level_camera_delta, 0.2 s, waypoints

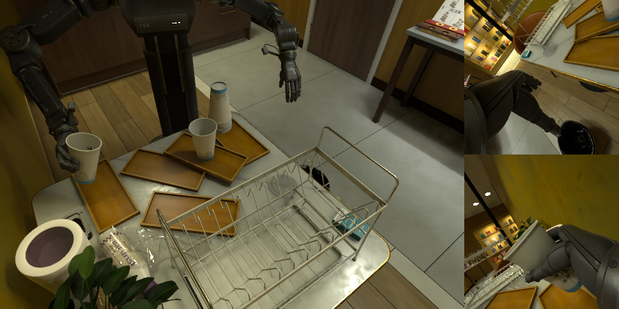R -406 579 563, 90 19 -39, -34 -25 -91, 64, tips 12 0 106, 18 77 106, 3 78 106, -11 75 102, -23 77 91. L 198 627 944, 0 100 0, -20 0 98, 81, tips 13 10 103, 18 -89 104, 3 -89 105, -11 -90 102, -24 -88 86. Base. Camera 1509, 0 71 70, 100 0 0

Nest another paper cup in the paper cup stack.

R514439513474482536484t501507501i500494501m500499500r500498501l500500500 L500500500500500500500 B500500500
